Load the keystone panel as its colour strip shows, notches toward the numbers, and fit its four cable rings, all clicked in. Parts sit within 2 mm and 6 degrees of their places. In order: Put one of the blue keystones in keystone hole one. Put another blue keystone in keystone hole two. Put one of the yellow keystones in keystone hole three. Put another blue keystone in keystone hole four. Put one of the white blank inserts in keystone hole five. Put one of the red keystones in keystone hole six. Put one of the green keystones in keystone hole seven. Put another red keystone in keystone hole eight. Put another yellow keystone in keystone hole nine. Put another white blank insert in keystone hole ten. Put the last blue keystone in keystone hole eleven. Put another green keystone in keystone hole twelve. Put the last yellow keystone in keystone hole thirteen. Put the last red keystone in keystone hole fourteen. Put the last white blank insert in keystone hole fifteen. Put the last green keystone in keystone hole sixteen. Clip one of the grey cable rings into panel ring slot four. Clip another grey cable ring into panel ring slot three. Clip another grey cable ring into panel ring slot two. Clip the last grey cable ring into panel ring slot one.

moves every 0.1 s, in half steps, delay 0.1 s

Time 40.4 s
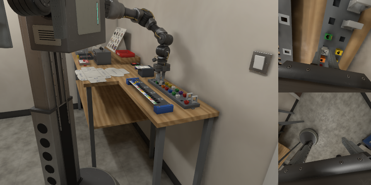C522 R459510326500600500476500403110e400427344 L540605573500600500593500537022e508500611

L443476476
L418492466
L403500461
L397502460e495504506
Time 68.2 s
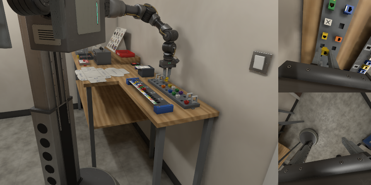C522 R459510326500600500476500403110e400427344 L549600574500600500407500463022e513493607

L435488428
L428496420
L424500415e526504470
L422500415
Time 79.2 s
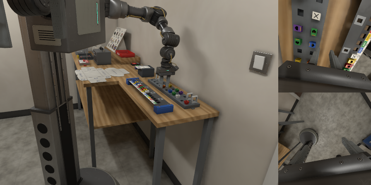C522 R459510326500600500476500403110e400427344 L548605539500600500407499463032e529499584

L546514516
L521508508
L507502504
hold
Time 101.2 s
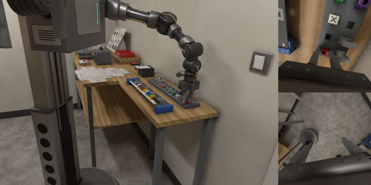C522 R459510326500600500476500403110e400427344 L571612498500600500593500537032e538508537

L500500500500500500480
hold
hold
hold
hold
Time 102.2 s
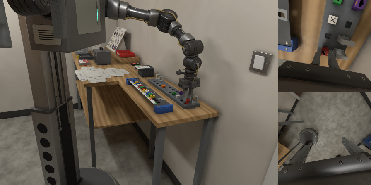C522 R459510326500600500476500403110e400427344 L571606498500600500593500537022e539502539

L453478506
L430492510
L407498512
L394500512e498498541
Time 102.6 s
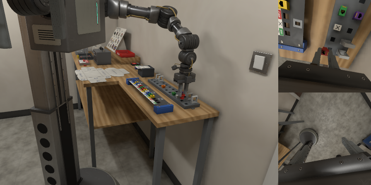C522 R459510326500600500476500403110e400427344 L559602500500600500593500537022e539500548

L386500513
L386502513
L398504512
L415508509
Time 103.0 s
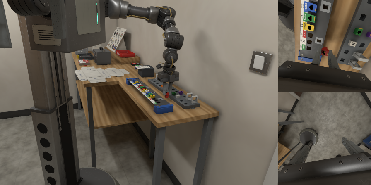C522 R459510326500600500476500403110e400427344 L536602502500600500593500537022e538501554

L441506507e499508497
L462506506
L483510503
L496514500
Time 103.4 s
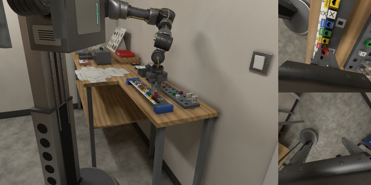C522 R459510326500600500476500403110e400427344 L525603503500600500593500537022e538503554

L500518500
L500520500
L500514500
hold
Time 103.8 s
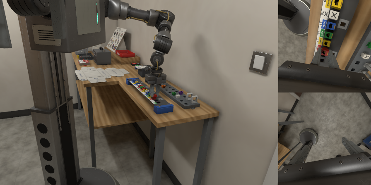C522 R459510326500600500476500403110e400427344 L525607504500600500593500537022e537506554

hold
hold
L500510500
L500522500
L500528500
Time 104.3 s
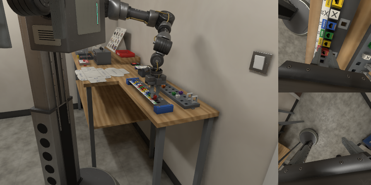C522 R459510326500600500476500403110e400427344 L525609503500600500593500537022e537508554

L500524500
L500512500
L500500500
L500498500
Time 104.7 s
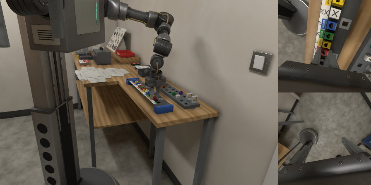C522 R458510326500600500476500403110e400427344 L525610504500600500593500537022e537508554

hold
hold
hold
L500500500500500500510
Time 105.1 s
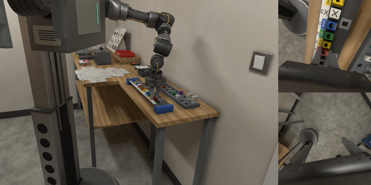C522 R459510326500600500476500403110e400427344 L525610504500600500593500537022e537508554

hold
L500498500
L500492500
L500480500
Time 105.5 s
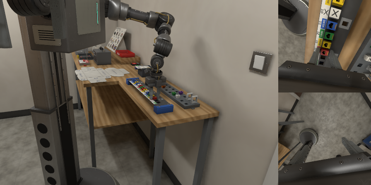C522 R459510326500600500476500403110e400427344 L525610503500600500593500537032e537508554

L502468501
L513470506
L529478514
L558490527e499476524
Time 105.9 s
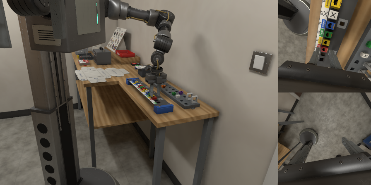C522 R459510326500600500476500403110e400427344 L527604504500600500593500537032e537503556

L582498536
L598502542
L603504544
L601508543
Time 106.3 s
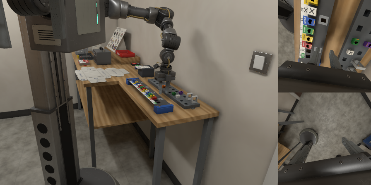C522 R459510326500600500476500403110e400427344 L544604512499600500593501537032e537500562

L591514541
L568516529
L545512518e502504492
L521506508e500496496
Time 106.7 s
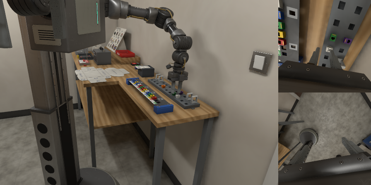C522 R459510326500600500476500403110e400427344 L561606519499600500593501537032e537501562

hold
L500500500
hold
L500502500
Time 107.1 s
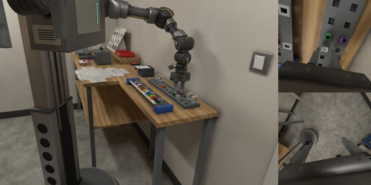C522 R459510326500600500476500403110e400427344 L562607520500600500593500537032e537501561

L500514500
L500526500
L500526500
L499520502
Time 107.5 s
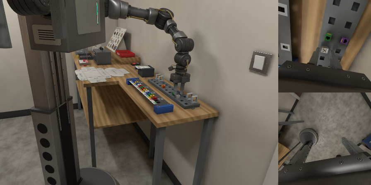C522 R459510326500600500476500403110e400427344 L562610520500600500593500537032e537504560

hold
hold
hold
L500500500500500500480
